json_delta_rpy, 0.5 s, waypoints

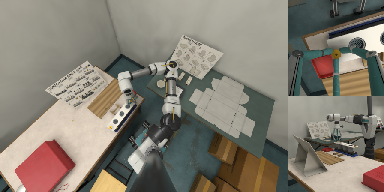R 413 -158 133, 0 0 -100, 59 81 0, 18, tips 0 -15 199, 15 7 199, -13 8 199. Base. Camera 132 -47 986, 25 -25 -93, -70 -71 0

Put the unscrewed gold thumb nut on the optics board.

{"arm": {"position": {"x": 63.6, "y": 7.5, "z": 20.0}, "rotation": {"roll": -0.2, "pitch": -0.2, "yaw": -40.9}, "grip": 0.02, "thumb": {"thumb_x": 0.0, "thumb_y": 15.6, "thumb_z": -5.1}, "index": {"index_x": -20.6, "index_y": -12.2, "index_z": -8.8}, "middle": {"middle_x": 20.8, "middle_y": -12.6, "middle_z": -9.6}}}
